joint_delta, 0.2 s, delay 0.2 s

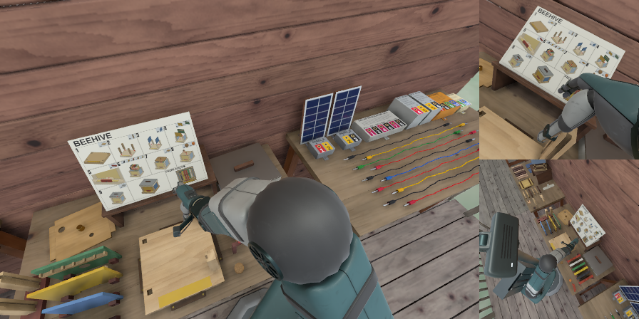R joints -82 35 120 -29 22, 110 579 202, -18 34 -92, 41 88 24, 90, tips 15 -6 125, 21 99 125, 4 99 126. Torso joints 689. Base. Head 40 53. Camera -3 221 873, 47 39 -80, 64 -77 0

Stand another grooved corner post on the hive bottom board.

R479513501460676499t500500500i500500500m500500500 B500500500 E499500
